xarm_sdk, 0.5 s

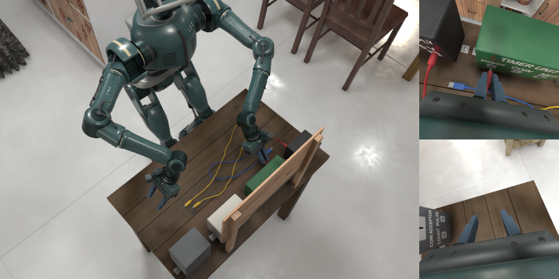R 490 -461 929, -3 -59 -81, -100 6 0, 50. L 633 -3 850, 60 0 -80, 1 -100 0, 10. Base. Camera 984 -654 2246, -36 34 -87, 69 73 0
right.set_servo_cartesian([490.2, -461.0, 928.8, -179.7, -35.9, -93.3])
right.set_gripper_position(384)
left.set_servo_cartesian([633.2, -3.3, 849.8, -180.0, -37.0, 0.3])
left.set_gripper_position(80)
base.move(0.0, 0.0, 0.0)

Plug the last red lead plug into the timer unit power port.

right.set_servo_cartesian([490.2, -460.9, 928.9, -179.7, -35.9, -93.3])
left.set_servo_cartesian([650.9, -0.5, 851.3, -179.6, -38.3, 0.4])
left.set_gripper_position(3)
base.move(0.1, 0.0, 0.0)
